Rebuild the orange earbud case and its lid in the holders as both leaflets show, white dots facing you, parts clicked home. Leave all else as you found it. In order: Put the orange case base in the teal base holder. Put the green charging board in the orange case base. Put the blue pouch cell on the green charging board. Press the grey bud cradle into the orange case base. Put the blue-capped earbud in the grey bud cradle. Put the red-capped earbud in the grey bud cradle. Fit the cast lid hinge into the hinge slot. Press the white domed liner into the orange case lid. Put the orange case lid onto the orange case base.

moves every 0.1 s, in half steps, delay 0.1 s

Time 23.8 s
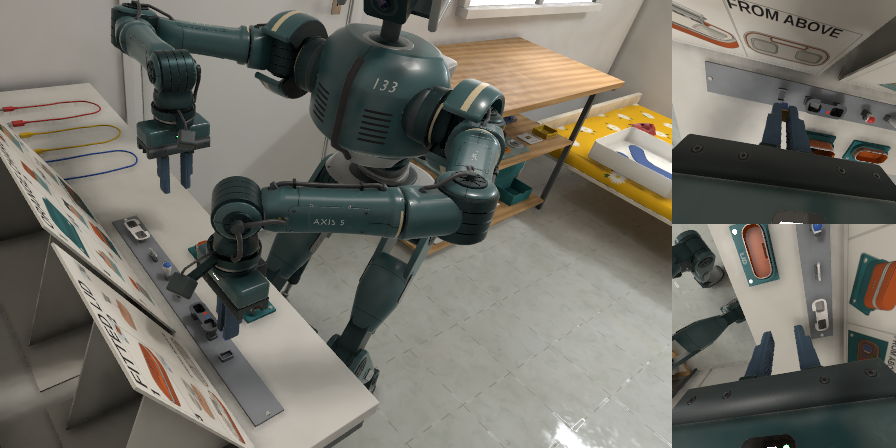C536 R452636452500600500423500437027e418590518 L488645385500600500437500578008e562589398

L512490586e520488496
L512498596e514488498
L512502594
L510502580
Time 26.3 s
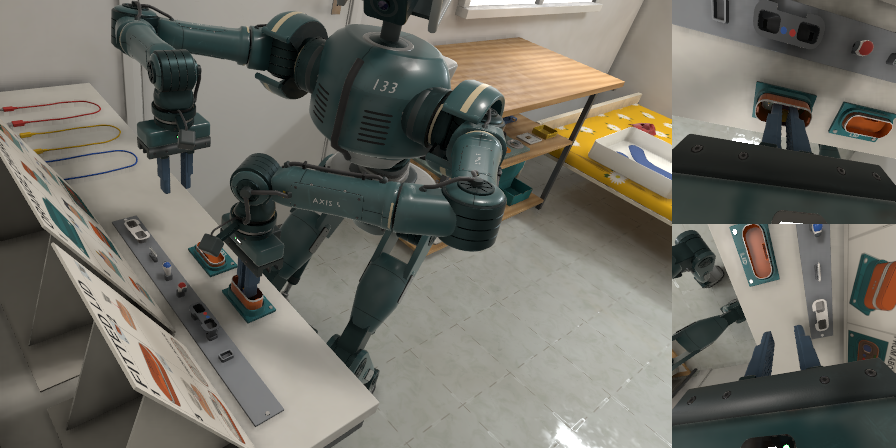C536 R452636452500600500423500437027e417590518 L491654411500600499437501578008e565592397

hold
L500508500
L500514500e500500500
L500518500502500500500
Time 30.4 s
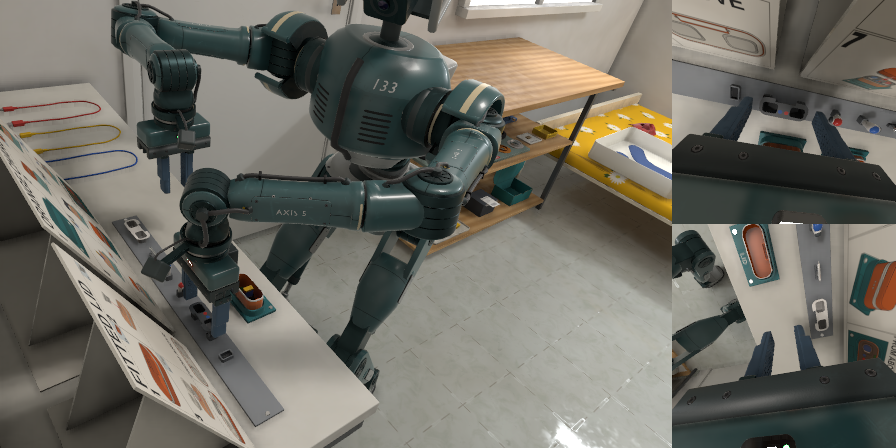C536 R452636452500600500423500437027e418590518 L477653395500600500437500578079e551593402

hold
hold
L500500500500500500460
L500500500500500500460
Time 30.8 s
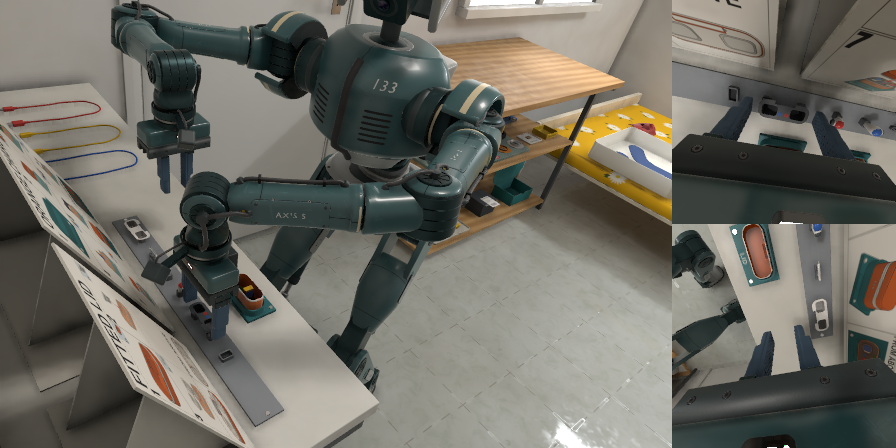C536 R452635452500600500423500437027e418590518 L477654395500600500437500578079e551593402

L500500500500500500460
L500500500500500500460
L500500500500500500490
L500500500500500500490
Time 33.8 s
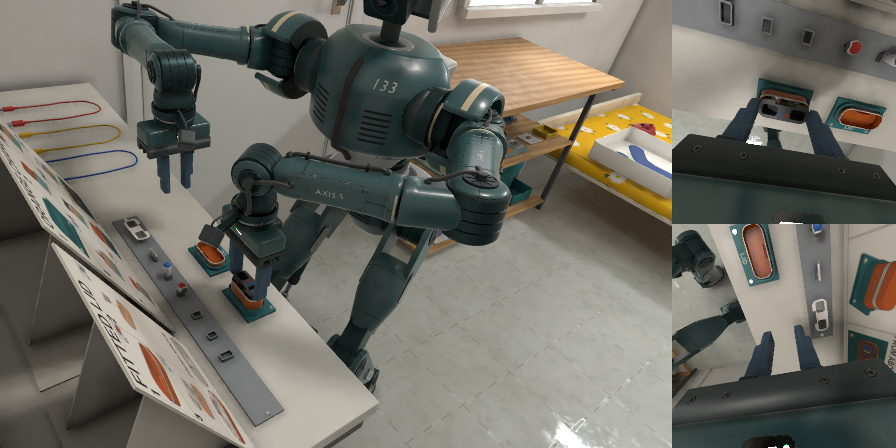C536 R452635452500600500423500437027e418590518 L491651411501600500437500578063e565590397

L500504500
hold
hold
L500502500500500500510
L500502500500500500508
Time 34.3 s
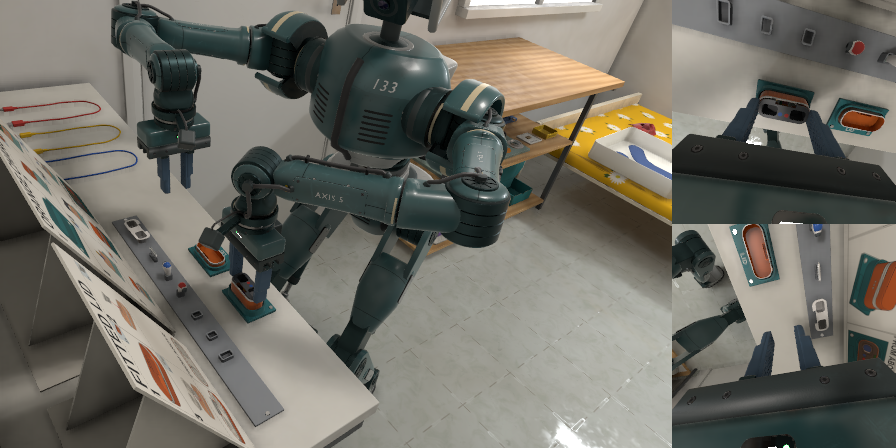C536 R452635452500600500423500437027e418590518 L491651411500600500437500578063e565590397

hold
hold
L500496500
L500490500
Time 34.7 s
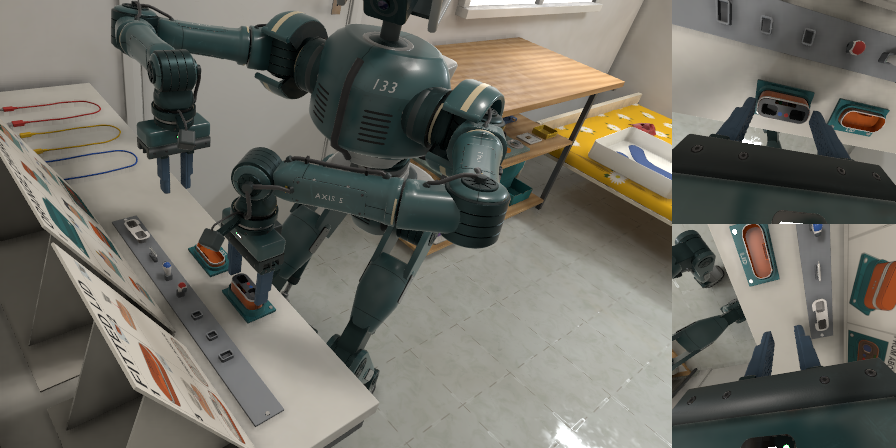C536 R452636452500600500423500437027e418590518 L491651411500600500437500578071e565590397

L500488500500500500460
L500494500500500500460
L500500500500500500460
L500500500500500500460
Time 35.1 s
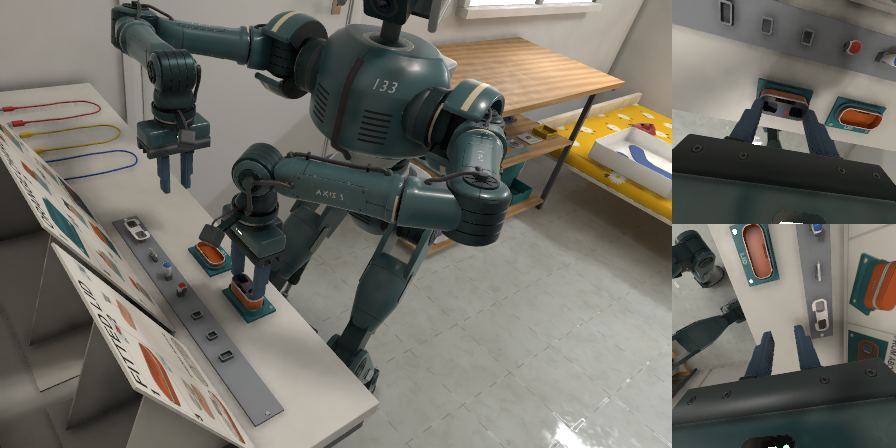C536 R452635452500600500423500437027e418590518 L491650411500600500437500578044e565589397

L500500500500500500460
L500500500500500500465
hold
hold
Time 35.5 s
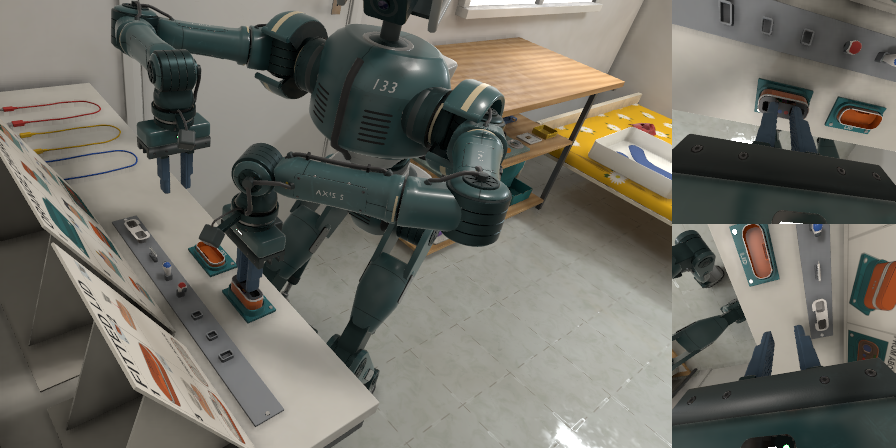C536 R452635452500600500423500437027e418590518 L491650411500600500437500578008e565589397

hold
hold
L500504500
L500514500
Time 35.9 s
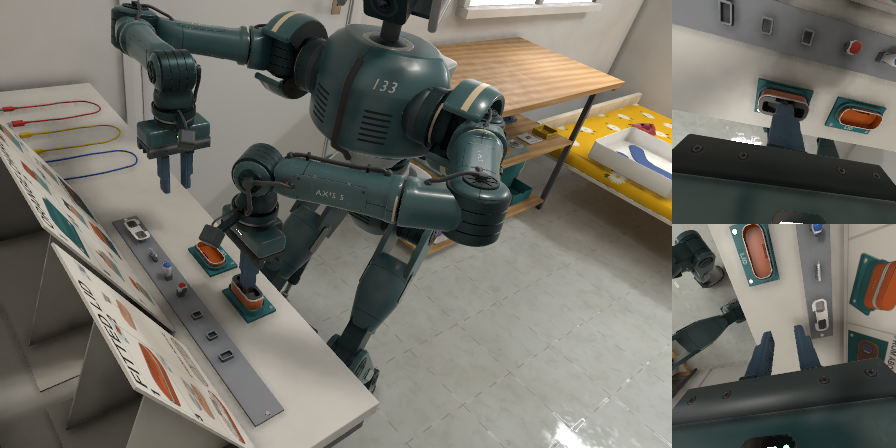C536 R452635452500600500423500437027e418590518 L491650411500600500437500578000e565589397

L500524500
L500530500
L502536500500500500500
L502536500
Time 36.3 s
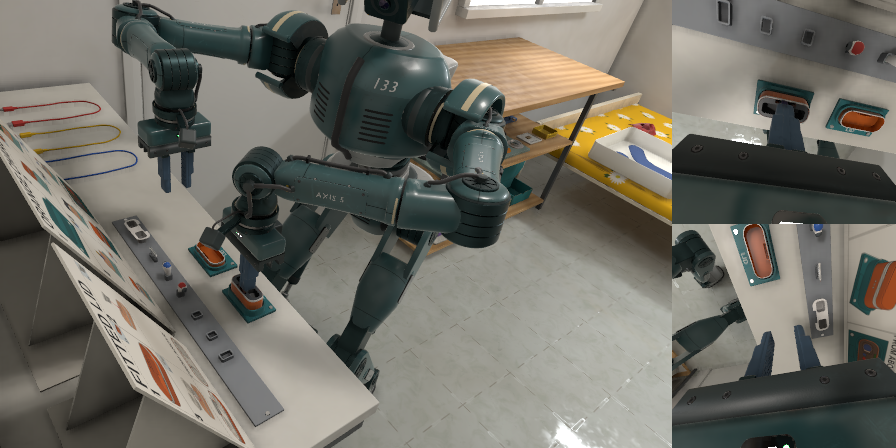C536 R452635452500600500423500437027e418590517 L491651411499600499437500578000e565590397

L502526500
L502508500e502496500
L502492500e498486502
Re500492502 L500476500
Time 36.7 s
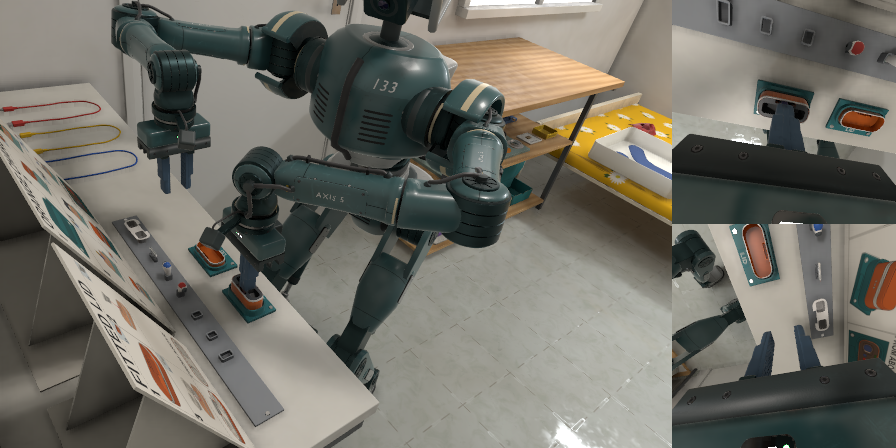C536 R452636452500600500423500437027e418590518 L492651411500600500437500578000e565589397

L500472500
L500482500
hold
hold
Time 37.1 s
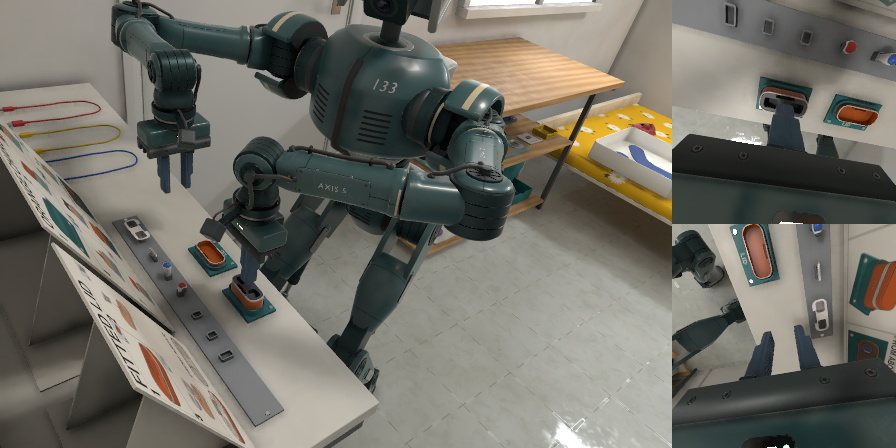C536 R452635452500600500423500437027e418589518 L492647411500600500437500578000e566587397

hold
R502506480 L506492498500500500540
R505514456 L518484496500500500540
R510522432 L542480487500500500540
R510526418 L563482478500500500540
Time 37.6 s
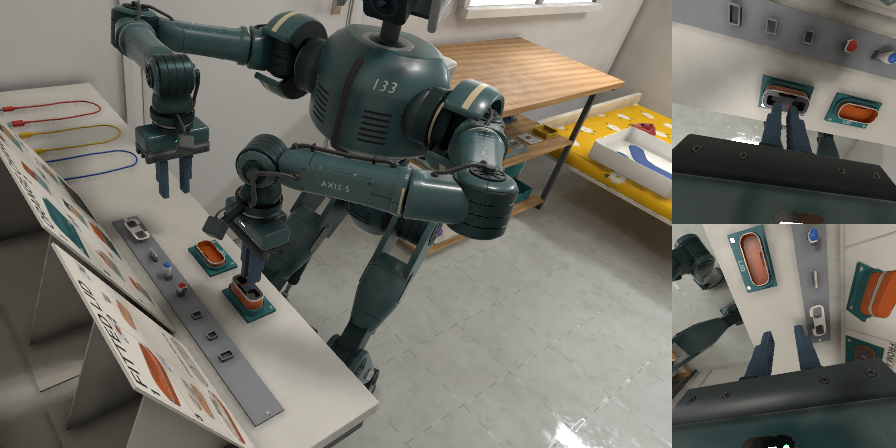C536 R453637446500600500423500437027e420590510 L494645411500600500437500578017e570586396

R512530410 L581482474500500500540
R512530410 L589480474500500500540
R510526420 L591480472500500500540
R508524434 L589480472500500498539
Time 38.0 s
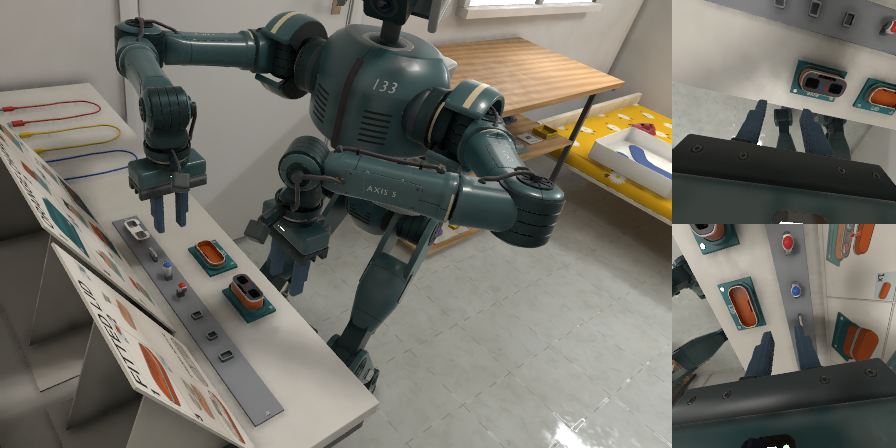C536 R455643427500600501423501437027e428592495 L511641405499600500437500578053e589585395

R505524456 L589480472
R501524478 L585480474e584498516
R500516492 L572484480502500500500e570494518
L550490485
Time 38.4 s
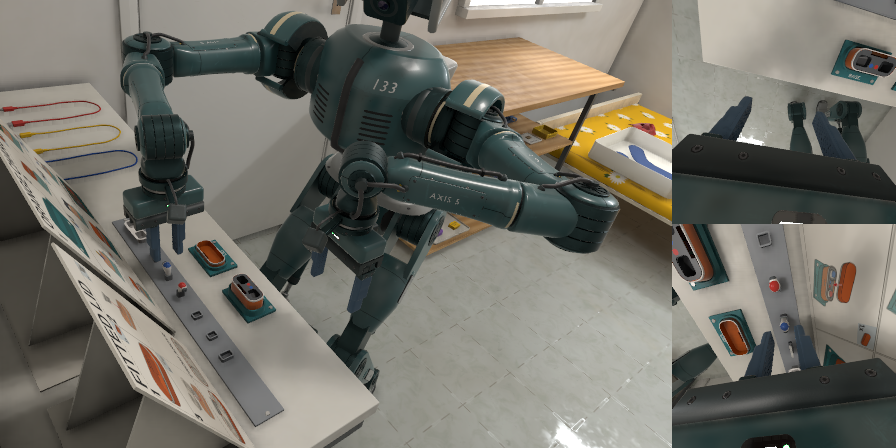C536 R456648419500600501423500437027e432595490 L530636399500600500437500578088e607585398

L526496491
hold
hold
L500500500
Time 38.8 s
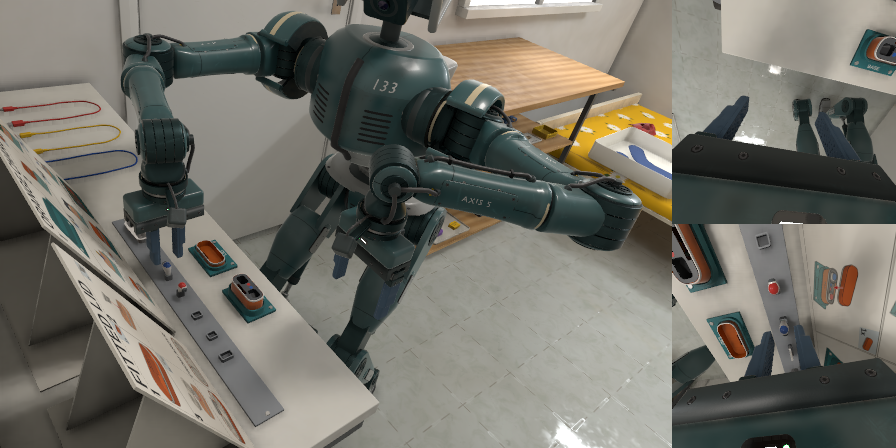C536 R456648419500600500423500437027e432595490 L535636398500600500437500578088e610585399

R500502500
R500512502
R498522502
R498524502
R500522500
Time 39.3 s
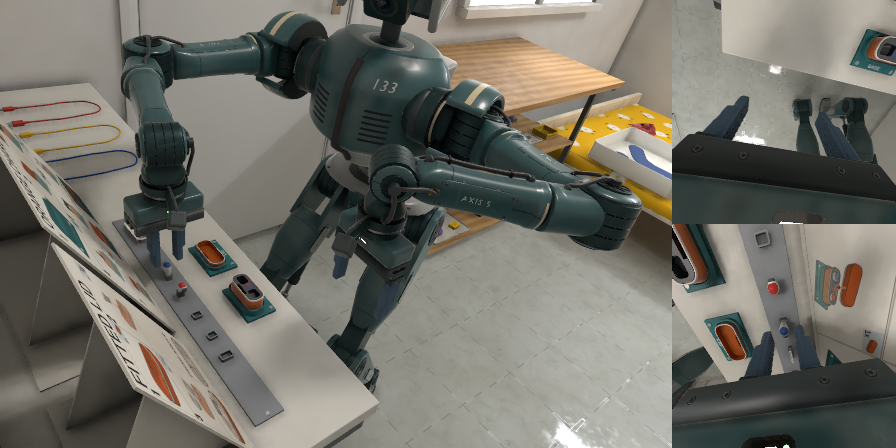C536 R456651419500600500423500437027e431596490 L535636398500600500437500578088e610585399

hold
R500504500
hold
R500500500500500500472
hold
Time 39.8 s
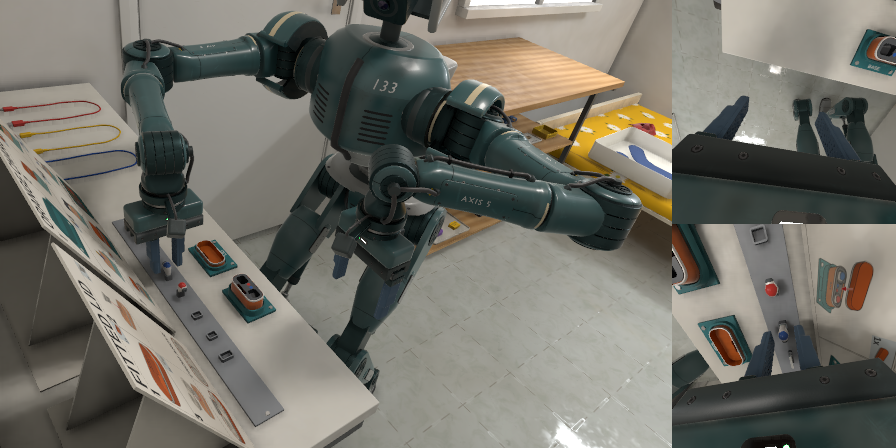C536 R456654419500600500423500437027e431597490 L535636398500600500437500578088e610585399

hold
hold
hold
hold
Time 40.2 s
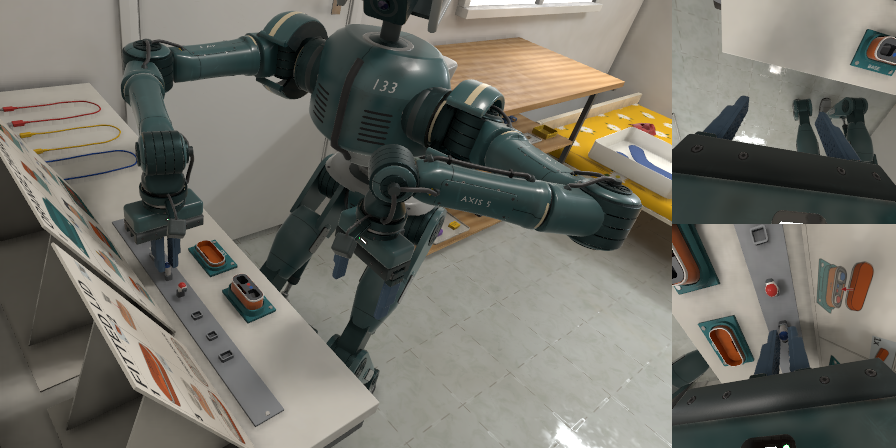C536 R456654419500600500423500437012e431597490 L535636398500600500437500578088e610585399

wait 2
R500482500
R500462500
R504450498
R512452496
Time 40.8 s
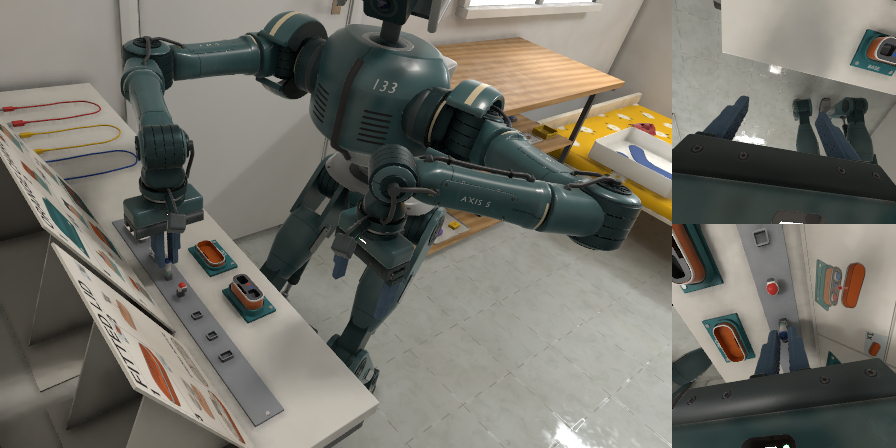C536 R456648419500600500423500437012e431594490 L535636398500600500437500578088e610585399

R536462489
R560478483502500502500
R581490474
R591496470
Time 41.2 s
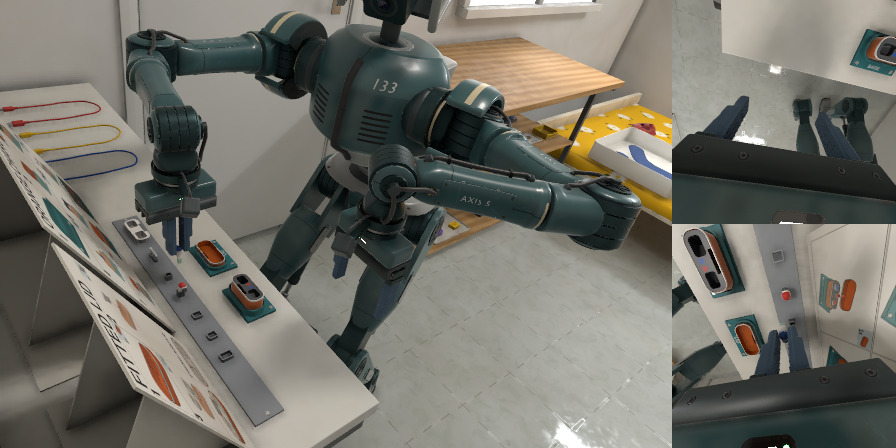C536 R465642416499600501423500437012e438591484 L535636398500600500437500578088e610585399

R595498470
R595500470500500500500
R587500472
R573502478502500500500
